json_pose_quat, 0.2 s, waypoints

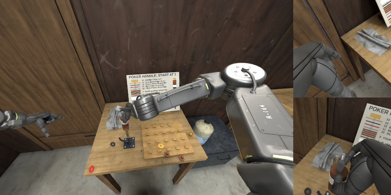R 463 27 250, 4 50 -87, 100 -9 -1, 12, tips 15 22 91, 15 55 92, 5 37 53, -9 36 47, -19 35 43. L 521 371 202, -9 -33 -94, -97 26 0, 61, tips 13 11 103, 13 -89 104, 5 -37 64, -9 -33 58, -18 -32 55. Base. Camera 137 -16 620, 77 -16 -62, -21 -98 0
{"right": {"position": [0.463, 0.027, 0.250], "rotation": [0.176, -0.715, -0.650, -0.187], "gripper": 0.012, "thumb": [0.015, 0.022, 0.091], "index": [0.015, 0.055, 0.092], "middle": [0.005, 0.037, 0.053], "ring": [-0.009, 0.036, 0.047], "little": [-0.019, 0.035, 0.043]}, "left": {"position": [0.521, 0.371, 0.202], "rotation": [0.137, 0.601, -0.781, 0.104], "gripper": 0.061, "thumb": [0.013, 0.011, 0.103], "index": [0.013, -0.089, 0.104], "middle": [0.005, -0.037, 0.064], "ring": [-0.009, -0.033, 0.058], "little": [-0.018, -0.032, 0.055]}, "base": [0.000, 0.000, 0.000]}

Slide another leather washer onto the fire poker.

{"right": {"position": [0.463, 0.027, 0.249], "rotation": [0.171, -0.716, -0.652, -0.182], "gripper": 0.010, "thumb": [0.016, 0.022, 0.091], "index": [0.015, 0.054, 0.092], "middle": [0.005, 0.037, 0.054], "ring": [-0.009, 0.036, 0.048], "little": [-0.018, 0.035, 0.043]}, "left": {"position": [0.517, 0.363, 0.202], "rotation": [0.135, 0.603, -0.780, 0.102], "gripper": 0.049, "thumb": [0.013, 0.002, 0.103], "index": [0.012, -0.079, 0.102], "middle": [0.006, -0.036, 0.063], "ring": [-0.009, -0.033, 0.056], "little": [-0.018, -0.032, 0.050]}}
